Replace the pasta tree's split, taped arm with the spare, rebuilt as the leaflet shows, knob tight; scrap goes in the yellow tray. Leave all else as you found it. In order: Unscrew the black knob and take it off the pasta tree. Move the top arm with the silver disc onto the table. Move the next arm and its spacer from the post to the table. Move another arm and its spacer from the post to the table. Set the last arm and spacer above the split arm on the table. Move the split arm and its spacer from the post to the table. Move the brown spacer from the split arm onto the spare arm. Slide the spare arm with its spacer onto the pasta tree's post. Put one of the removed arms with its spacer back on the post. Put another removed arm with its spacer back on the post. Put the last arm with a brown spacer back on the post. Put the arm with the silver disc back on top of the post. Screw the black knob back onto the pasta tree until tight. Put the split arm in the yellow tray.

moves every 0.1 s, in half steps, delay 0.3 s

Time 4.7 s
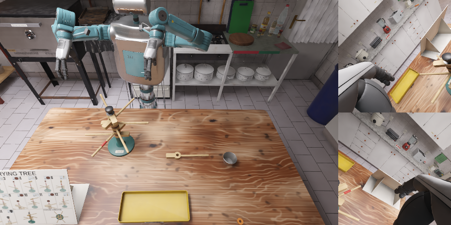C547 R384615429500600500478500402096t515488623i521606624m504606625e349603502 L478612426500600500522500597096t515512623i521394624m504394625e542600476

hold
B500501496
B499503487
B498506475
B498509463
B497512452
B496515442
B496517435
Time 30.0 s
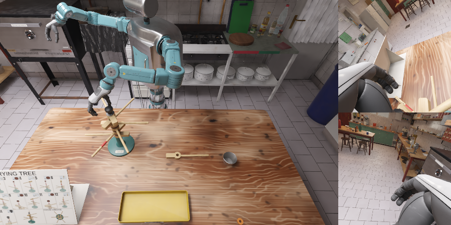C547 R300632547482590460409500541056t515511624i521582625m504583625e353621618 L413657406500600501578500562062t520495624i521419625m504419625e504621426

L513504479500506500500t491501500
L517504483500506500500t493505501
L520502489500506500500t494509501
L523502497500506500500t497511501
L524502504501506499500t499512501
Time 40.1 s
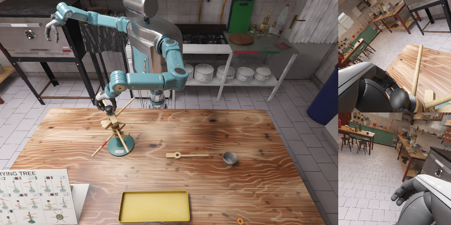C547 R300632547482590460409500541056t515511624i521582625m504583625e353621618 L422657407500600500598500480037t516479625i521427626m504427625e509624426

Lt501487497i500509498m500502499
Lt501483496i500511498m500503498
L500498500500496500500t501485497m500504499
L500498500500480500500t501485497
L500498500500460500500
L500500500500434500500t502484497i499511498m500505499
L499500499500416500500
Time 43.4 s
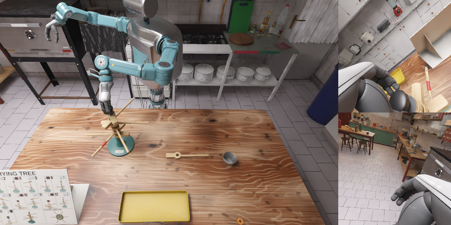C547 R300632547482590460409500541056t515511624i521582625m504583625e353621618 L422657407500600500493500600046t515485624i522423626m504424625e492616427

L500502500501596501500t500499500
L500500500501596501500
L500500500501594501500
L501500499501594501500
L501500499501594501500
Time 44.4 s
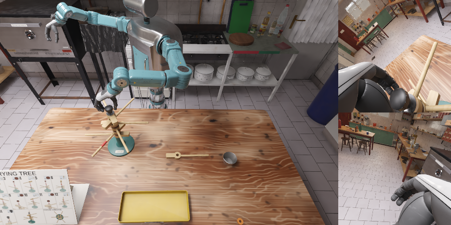C547 R300632547482590460409500541056t515511624i521582625m504583625e353621618 L422657407501600500600499497045t515484625i521423626m504424625e513622427

hold
hold
Lt500497500i500503500m500502501
Lt500495500i500505500m500504501
Lt500495500i500506500m500505500
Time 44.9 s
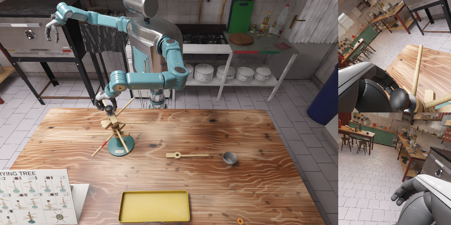C547 R300632547482590460409500541056t515511624i521582625m504583625e353621618 L422657407500600500598500480045t515484625i521423626m504424625e510623426

Lt500495500i500506500m500506500
Lt500495500i500501500m500506500
Lt500500499m500505500
Lt500496499i500504499m500501499
Lt500489497i500510498m500503498
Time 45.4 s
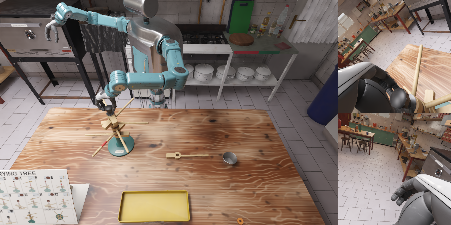C547 R300632547482590460409500541056t515511624i521582625m504583625e353621618 L422657407500600500598500480036t515479625i521428626m504429626e510623426

Lt501484497i500512498m500504498
hold
L500498500500496500500
L500498500500480500500i499511497m500505499
L500498500500460500500t501485497e523490503
L501500499500436500500i499512497
L501500499500416500500t502484496
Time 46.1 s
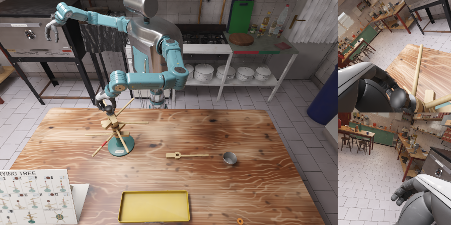C547 R300632547482590460409500541056t515511624i521582625m504583625e353621618 L422657407500600500598500481033t515478624i522429626m504431625e510623426

L500498500500406500500t502483496
L500498500500404500500t502481495i499513497m501505498
L499498499500404500500t502480495i499514497
L499498499499404501500e452482494
L497500500499404501500
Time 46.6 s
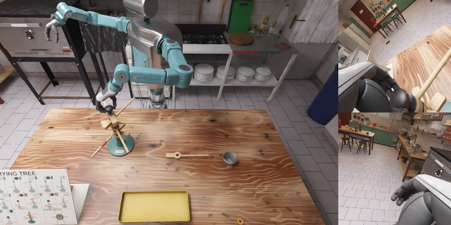C547 R300632547482590460409500541056t515511624i521582625m504583625e353621618 L422657407501600500591499541033t515478624i522429625m504431625e515621427

L497500500500404500500
L499500499500404500500
L499498499500412500500e418486506
L499494499499444499500
L499492499
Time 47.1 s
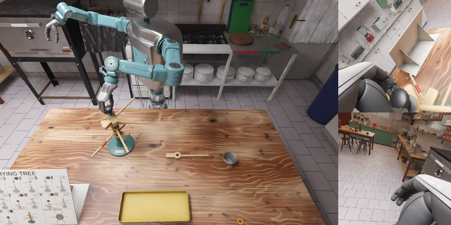C547 R300632547482590460409500541056t515511624i521582625m504583625e353621618 L422656408500600500526500597032t515478624i522430626m504431625e502617426

Lt504480495
hold
hold
Re500498500 L499484499e500482503
L500470497e500468506
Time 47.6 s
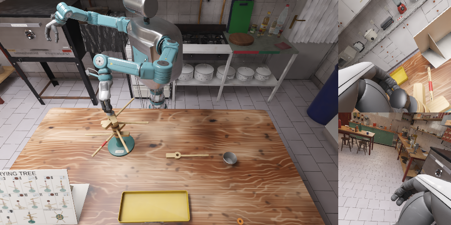C547 R300632547482590460409500541056t515511624i521582625m504583625e353621618 L422655408500600499484501599032t514478624i522430626m504431625e491615427

L501464499e500468506
L500470500e500474506
L499480501
hold
hold
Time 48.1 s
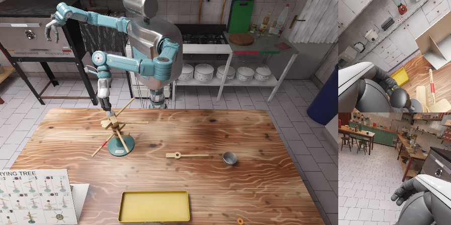C547 R300632547482590460409500541056t515511624i521582625m504583625e353621618 L422650407500600499484501599032t516478624i522429626m504432625e491610428

hold
B500500501
B499503506
B496508516
B493513527
B491518538
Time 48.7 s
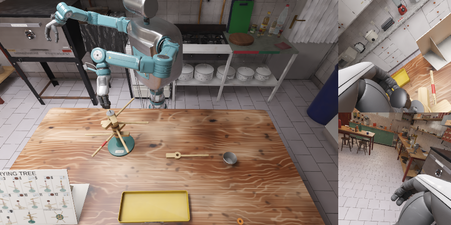C547 R300632546482590460409500541056t515511624i521582625m504583625e353621618 L422648407500600500484500599032t516478624i522429626m504432625e491608428

L504500499 B488523548
B486527556
B484530563
B483533569
B482534573
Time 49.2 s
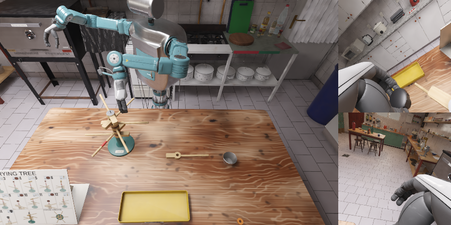C547 R310632522487590458404500530056t515511624i521582625m504583625e355621600 L449648399500600500472500596032t516478624i522429626m504432625e514608428

B481535575
B480535575
B480535574
B482534572
B483531567
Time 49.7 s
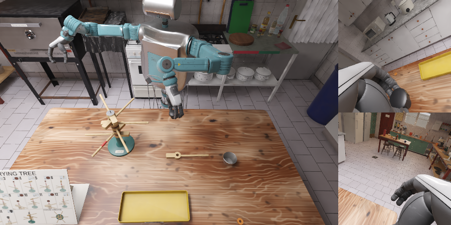C547 R345632473499590456400500503056t515511624i521582625m504583625e367621560 L512648392500600500447500585032t516478624i522429626m504432625e567608437

B485528560
B487525553
B489521544
B492516534
B495511523
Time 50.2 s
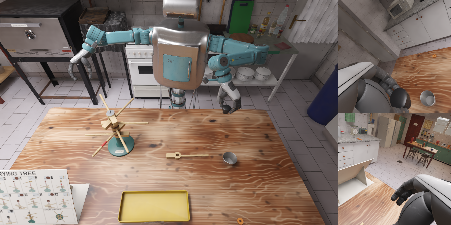C547 R392632436510590458403500476056t515511624i521582625m504583625e389621525 L574648402500600500427500568032t516478624i522429626m504432625e615608461

B498506512
hold
hold
hold
hold
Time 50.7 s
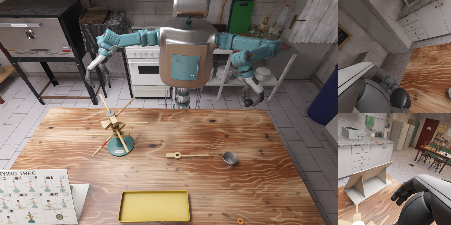C547 R415632424515590459406500465056t515511624i521582625m504583625e402621512 L600648412500600500419500559032t516478624i522429626m504432625e633608475

hold
Lt503479495i498514496
hold
hold
R500504500 L500504500e499514496
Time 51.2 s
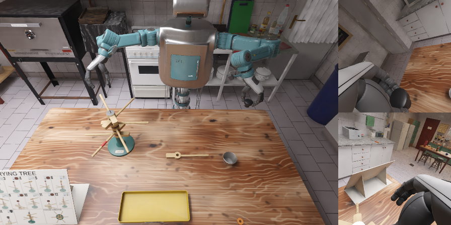C547 R414632424515590459406500465056t515511624i521582625m504583625e402621512 L599648411500600500419500559032t516478624i522429626m504432625e633608474

R501518499e500522494 L500518500e501548487
R500536497e499540493 L500536497e500584483
R500548497e497552494 L500548497e501592482
R499556499e496558493 L501558499e503578486
R499556499e496558496 L500556500e506556492
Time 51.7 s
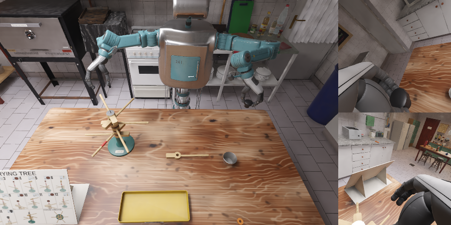C547 R414633424515590459406500465056t515511624i521582625m504583625e402624512 L599649411500600500419500559032t517478624i520429626m504432625e633613473

R500548500e497552494 L500548500e504542493
R501538501e497542494 L500538500e503532494
R501532501e497538494 L501532501e504528496
R500528503e497538492 L500528503t501480495i500515496e504528496
R500518503e499534490 L500516503e503522494
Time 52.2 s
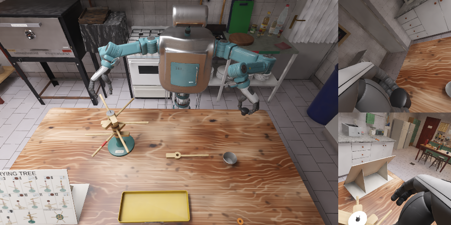C547 R414647424515590459406500465056t515511624i521582625m504583625e401638510 L599664411500600500419500559032t517478624i520429626m504432625e634632470

R499504501
hold
hold
hold
hold
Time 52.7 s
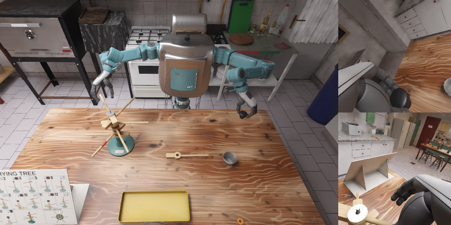C547 R414653424515590459406500465056t515511624i521582625m504583625e400647508 L599669411501600500419500559032t516478624i521429626m504432625e635638469

R508518483500498500500
R517536466
R524548453500496500500
R524550451500496500500
R524546453500496500500
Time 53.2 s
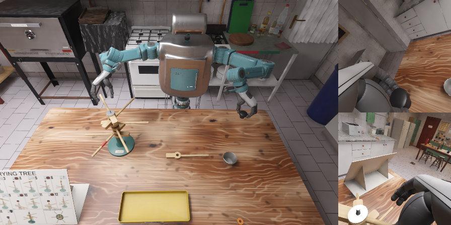C547 R415654423516590459407500464056t515511624i521582625m504583625e400647508 L599669411500600500419500559032t516478624i521429626m504432625e635638469

R520540460
R514530472 Lt500480495m500504499
R510520482
hold
R500502497
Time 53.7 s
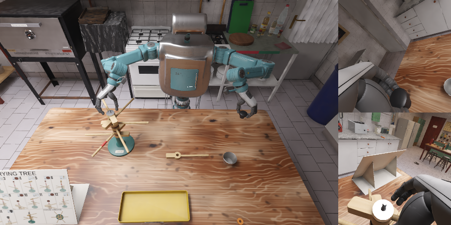C547 R421666411517590460408500462056t515511624i521582625m504583625e405652500 L599669411500600500419500559032t516478624i521429626m504432625e635638469

hold
hold
Rt500504500i500497500m500497500
Rt500506500i500495500m500495500
Rt500506500i500495500m500495500
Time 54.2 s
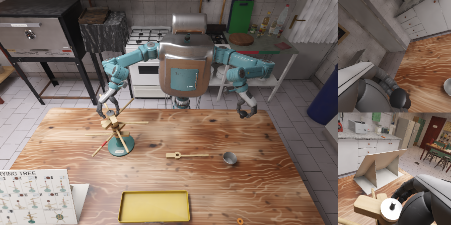C547 R422669408517590460408500462056t515511624i521582625m504583625e406653498 L599669411500600500419500559032t515478624i521429626m504431625e635638469

Rt500505500i500495500m500495500
Rt500504500i500495500m500495500
Rt500504500i500495500m500495500
Rt500504500i500495500m500495500
Rt500499500i500501500m500495500
Rt500503500i500498500m500499500
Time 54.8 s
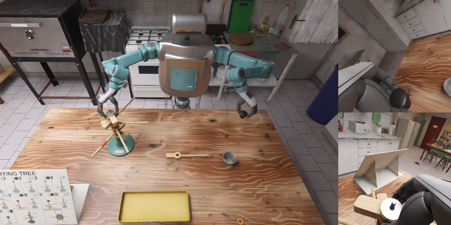C547 R422669408517590460408500462042t515518624i521575625m504576625e406653498 L599669411500600500419500559032t515478624i521429626m504431625e635638469

Rt500509498i500494499m500498499 Lt503480495m500505499
Rt501515497i500491498m500497498
Rt500512498i500493499m500497499
R500498500t501512498i499492499m500495499
R500482500
R500462500t501512498
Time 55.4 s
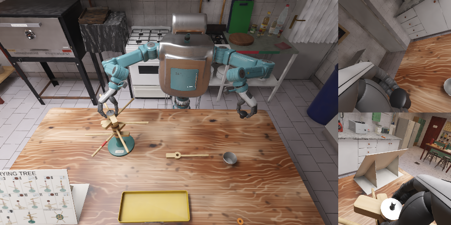C547 R422669408517590460408500462038t515520624i521573625m504573625e406653498 L599669411500600500419500559032t515478624i521429626m504431625e635638469

R500446500t501513498
R506436500500498500500t501514498i500491498
R530430501500492500500t501515497i500490498m500495499
R558432501500488500500t501516496i500489497m500494498
R585446500501484501500
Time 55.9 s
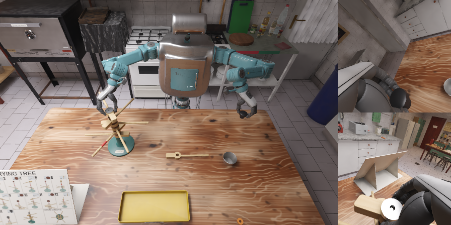C547 R422662408517590460408500462037t515520624i521573626m504572625e407650497 L599669411500600500419500559032t515478624i521429626m504431625e635638469

R602464500501478501500t501516497
R607486500500476500500i499490498
R609504501500474500500
R605528500500472500500
R599548500500472500500
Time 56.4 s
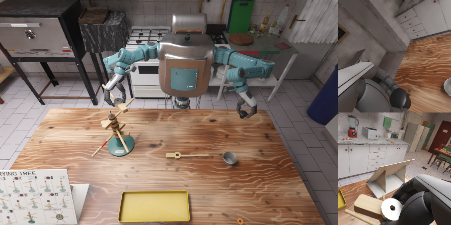C547 R439647409521590462413500450037t515520624i521572625m504572625e413642489 L599669411500600500419500559032t515478624i521429626m504431625e635638469

R591564500500474500500
R583574499500476500500
R576580500500476500500
R574584500501476499500
R568588500501476499500e520552492
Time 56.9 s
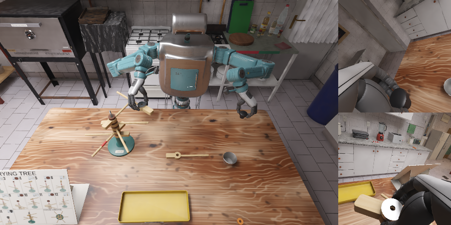C547 R467656409529590469428499431037t515520624i521572625m504572625e420647482 L599669411500600500419500559032t515478624i521429626m504431625e635638469

R568590500500476500500
R568590500500478500500
R569588501500478500500
R568588500500478500500
R568588500500476500500
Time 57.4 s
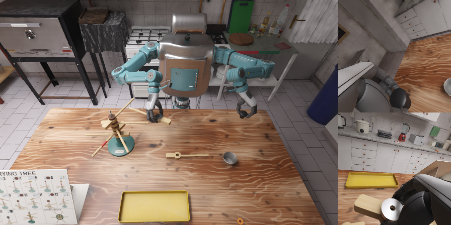C547 R487679409535591476445500416037t515520624i521572625m503572625e425659480 L599669411500600500419500559032t515478624i521429626m504431625e635638469

R568590500500476500500
R568590500500478500500
R566590499500478500500
R566588499500478500500
R562588500499480501500
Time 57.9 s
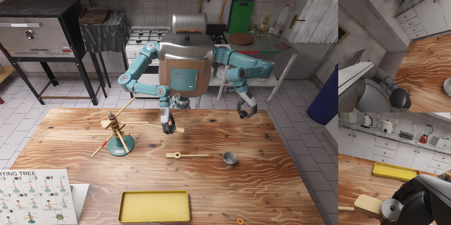C547 R506703409539591485464500407037t515520624i521572625m503572625e433671478 L599669411500600500419500559032t515478624i521429626m504431625e635638469

R555588499499482501500
R535578499499488499500
R517564500499494499500
R503542500
R500524500500500500500
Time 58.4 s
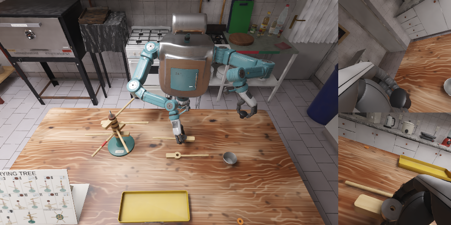C547 R523728410540591493483500401037t515520624i521572625m503572625e446681477 L599669411500600500419500559032t515478624i521429626m504431625e635638469

hold
hold
R500504500t500513498i500493499m501496500
Rt500504500i500497500m500499500
R500502500500498500500t500499500i500501500m500501500
